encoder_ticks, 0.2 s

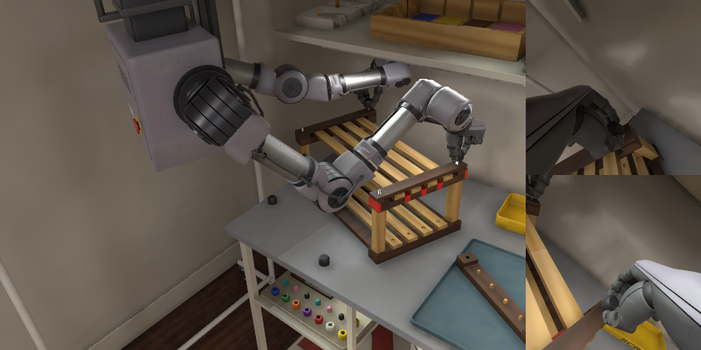R joints 36 -3 89 14 -85 -22, 653 -191 245, 11 5 -99, 89 45 12, 21, tips 15 29 124, 22 66 125, 5 64 125, -12 43 56, -28 40 51. L joints 60 -17 31 -47 -104 104, 654 204 244, -1 6 -100, 9 -99 -6, 20, tips 15 -30 124, 22 -64 125, 5 -66 125, -12 -42 56, -28 -39 51. Torso joints 688. Base. Camera -177 -1013 924, 29 79 -54, 91 -40 -11
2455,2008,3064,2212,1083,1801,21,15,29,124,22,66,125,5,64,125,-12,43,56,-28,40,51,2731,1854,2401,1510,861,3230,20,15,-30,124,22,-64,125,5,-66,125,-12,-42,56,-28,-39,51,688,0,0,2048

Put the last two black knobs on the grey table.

2442,2021,3098,2233,1083,1806,6,17,46,119,21,56,122,5,56,122,-12,44,56,-27,40,51,2706,1843,2432,1443,872,3187,5,16,-45,119,21,-56,122,5,-57,121,-12,-42,56,-27,-39,51,688,0,0,2048
